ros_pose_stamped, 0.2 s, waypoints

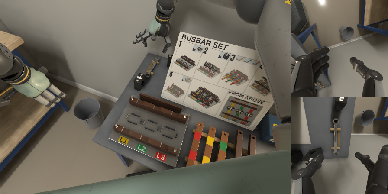R 716 -152 135, 12 12 -99, 43 89 16, 80, tips 0 -50 145, 23 102 130, 0 48 147, -23 102 130. L 478 280 173, 33 4 -94, 72 63 28, 54, tips 0 37 145, 23 -35 147, 0 -35 147, -23 -35 147. Base. Head -9 56. Camera 127 -10 591, 55 -9 -83, -16 -99 0
right_pose: {position: {x: 0.7158, y: -0.1519, z: 0.1350}, orientation: {x: 0.225, y: 0.971, z: 0.072, w: 0.043}}
right_gripper: {position: 0.0799}
right_thumb: {thumb_x: 0.0000, thumb_y: -0.0498, thumb_z: 0.1451}
right_index: {index_x: 0.0230, index_y: 0.1019, index_z: 0.1299}
right_middle: {middle_x: 0.0000, middle_y: 0.0478, middle_z: 0.1466}
right_ring: {ring_x: -0.0230, ring_y: 0.1019, ring_z: 0.1299}
left_pose: {position: {x: 0.4782, y: 0.2801, z: 0.1733}, orientation: {x: 0.418, y: 0.893, z: 0.090, w: 0.142}}
left_gripper: {position: 0.0537}
left_thumb: {thumb_x: 0.0000, thumb_y: 0.0367, thumb_z: 0.1450}
left_index: {index_x: 0.0230, index_y: -0.0347, index_z: 0.1467}
left_middle: {middle_x: 0.0000, middle_y: -0.0347, middle_z: 0.1467}
left_ring: {ring_x: -0.0230, ring_y: -0.0347, ring_z: 0.1467}
base: {forward: 0.0000, left: 0.0000, turn_left: 0.000}
head: {pan: -0.156, tilt: 0.976}

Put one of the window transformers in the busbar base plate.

right_pose: {position: {x: 0.7298, y: -0.1854, z: 0.1337}, orientation: {x: 0.198, y: 0.976, z: 0.017, w: 0.083}}
right_gripper: {position: 0.0797}
right_thumb: {thumb_x: 0.0000, thumb_y: -0.0495, thumb_z: 0.1448}
right_index: {index_x: 0.0230, index_y: 0.1035, index_z: 0.1290}
right_middle: {middle_x: 0.0000, middle_y: 0.0484, middle_z: 0.1464}
right_ring: {ring_x: -0.0230, ring_y: 0.1035, ring_z: 0.1290}
left_pose: {position: {x: 0.4780, y: 0.2799, z: 0.1742}, orientation: {x: 0.419, y: 0.892, z: 0.090, w: 0.142}}
left_gripper: {position: 0.0544}
left_thumb: {thumb_x: 0.0000, thumb_y: 0.0366, thumb_z: 0.1451}
left_index: {index_x: 0.0230, index_y: -0.0351, index_z: 0.1463}
left_middle: {middle_x: 0.0000, middle_y: -0.0351, middle_z: 0.1463}
left_ring: {ring_x: -0.0230, ring_y: -0.0351, ring_z: 0.1463}
base: {forward: -0.0002, left: -0.0001, turn_left: 0.000}
head: {pan: -0.154, tilt: 0.976}
